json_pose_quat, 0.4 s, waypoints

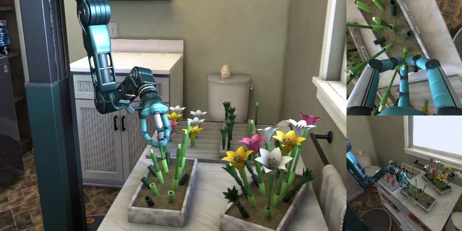R 372 -337 123, 25 -33 -91, -32 86 -40, 7, tips 0 -12 151, 10 6 150, -10 6 150. Base. Camera 527 -1429 585, -10 94 -32, 99 10 0
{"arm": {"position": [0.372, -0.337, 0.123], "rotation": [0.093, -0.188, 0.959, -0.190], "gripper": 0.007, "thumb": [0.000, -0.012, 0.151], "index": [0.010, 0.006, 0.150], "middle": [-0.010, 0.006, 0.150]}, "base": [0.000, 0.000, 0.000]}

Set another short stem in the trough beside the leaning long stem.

{"arm": {"position": [0.373, -0.336, 0.122], "rotation": [0.093, -0.188, 0.959, -0.189], "gripper": 0.009, "thumb": [0.000, -0.013, 0.151], "index": [0.012, 0.007, 0.150], "middle": [-0.011, 0.006, 0.150]}}
